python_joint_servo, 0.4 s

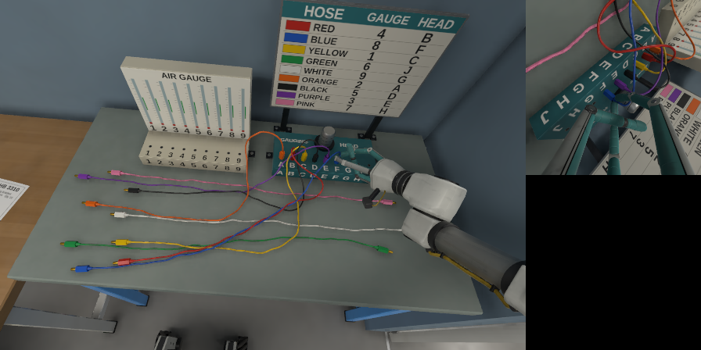R joints -55 117 13 91 42 20 52, 712 -427 74, 69 44 -58, 49 31 82, 36, tips 0 53 154, 7 6 200, -8 7 201. Torso joints 332. Base. Camera 236 -191 692, 54 -1 -84, 7 -100 6
arm.servo_j([-0.953, 2.035, 0.234, 1.585, 0.736, 0.349, 0.903])
arm.gripper.move(0.036)
arm.move_thumb(0.000, 0.053, 0.154)
arm.move_index(0.007, 0.006, 0.200)
arm.move_middle(-0.008, 0.007, 0.201)
torso.move(0.332)
base.move(0.000, 0.000, 0.000)

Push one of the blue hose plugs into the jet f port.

arm.servo_j([-0.952, 2.034, 0.234, 1.585, 0.735, 0.349, 0.903])
arm.gripper.move(0.047)
arm.move_thumb(0.000, 0.054, 0.154)
arm.move_index(0.015, 0.010, 0.200)
arm.move_middle(-0.013, 0.009, 0.200)
